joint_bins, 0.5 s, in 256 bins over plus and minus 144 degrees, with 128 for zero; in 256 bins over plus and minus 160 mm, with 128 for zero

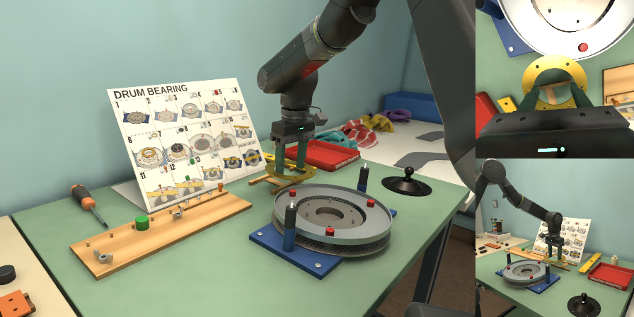R joints 47 47 72 0 60 -10, 399 -467 926, 0 0 -100, 61 79 0, 63. Torso joints 464. Base. Camera 320 348 1239, 24 -91 -34, -96 -27 2

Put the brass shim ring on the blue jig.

127 117 149 128 119 143 154 128 128 128 128
